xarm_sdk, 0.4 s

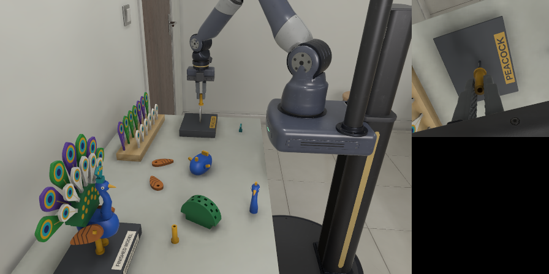R 432 -239 906, 0 0 -100, -100 0 0, 13. Base. Camera 297 1065 1392, 8 -88 -46, -100 -9 0
arm.set_servo_cartesian([432.4, -239.4, 906.0, -179.9, -0.2, -90.1])
arm.set_gripper_position(97)
base.move(0.0, 0.0, 0.0)

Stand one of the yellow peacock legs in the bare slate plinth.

arm.set_servo_cartesian([433.3, -238.2, 899.2, -179.9, -0.2, -90.1])
arm.set_gripper_position(76)
base.move(0.2, 0.1, 0.0)
